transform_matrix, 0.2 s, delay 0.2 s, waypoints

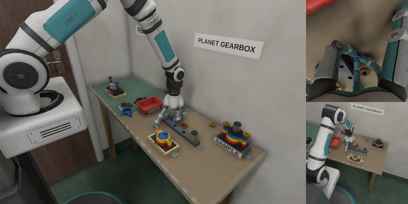R 583 -26 -1, 0 0 -100, 31 -95 0, 11, tips 0 -14 132, 110 -36 132, 8 11 132, -8 11 132, -110 -36 132. Base. Camera 106 -549 511, 49 72 -50, 82 -57 -2
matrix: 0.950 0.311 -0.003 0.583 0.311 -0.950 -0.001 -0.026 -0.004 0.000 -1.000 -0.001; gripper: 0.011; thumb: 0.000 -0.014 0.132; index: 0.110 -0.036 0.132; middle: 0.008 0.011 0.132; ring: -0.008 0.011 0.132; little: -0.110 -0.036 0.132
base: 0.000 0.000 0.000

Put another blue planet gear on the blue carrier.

matrix: 0.949 0.316 -0.005 0.583 0.316 -0.949 -0.003 -0.026 -0.006 0.001 -1.000 0.014; gripper: 0.000; thumb: 0.000 -0.008 0.128; index: 0.101 -0.033 0.140; middle: 0.005 0.006 0.128; ring: -0.005 0.007 0.128; little: -0.101 -0.033 0.140
base: 0.001 -0.001 0.000
